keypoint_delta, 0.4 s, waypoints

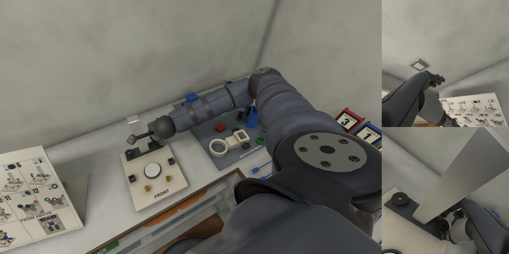R -141 595 416, -2 100 -1, -45 0 89, 7, tips 2 31 125, 29 61 126, 7 45 69, -10 42 62, -22 41 56. L -475 201 176, 0 100 0, 65 0 -76, 96, tips 15 12 123, 21 -106 124, 4 -106 125, -13 -107 122, -28 -104 102. Base. Head -40 50. Camera 644, 0 77 64, 100 0 0

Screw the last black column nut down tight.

R500500500496500505502500493t517514494i491486493m500500500r500500499l500500500 L500500500 E500499
